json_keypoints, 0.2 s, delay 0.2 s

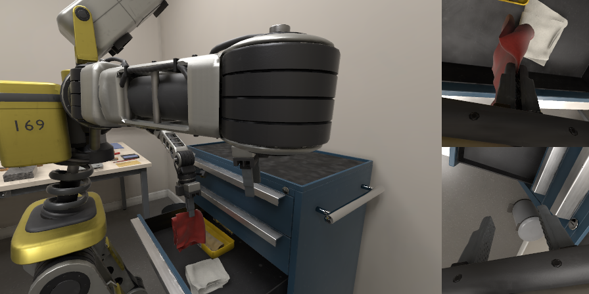R 348 -269 421, 18 1 -98, 83 54 15, 56. L 324 38 210, 0 -18 -98, 2 -98 18, 3. Base. Camera 8 -626 614, 55 81 -20, 83 -56 0
{"right": {"points": [327.2, -269.9, 538.7, 316.7, -289.3, 414.7, 379.8, -247.9, 426.4]}, "left": {"points": [323.6, 58.9, 328.3, 324.2, 26.1, 212.3, 323.7, 49.0, 208.1]}, "base": [0.0, 0.0, 0.000]}

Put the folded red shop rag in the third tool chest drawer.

{"right": {"points": [327.3, -270.0, 538.6, 316.8, -289.3, 414.7, 379.9, -247.9, 426.4]}, "left": {"points": [324.7, 47.9, 278.0, 325.2, 12.5, 162.7, 324.7, 34.2, 158.2]}, "base": [-0.2, 0.0, 0.000]}
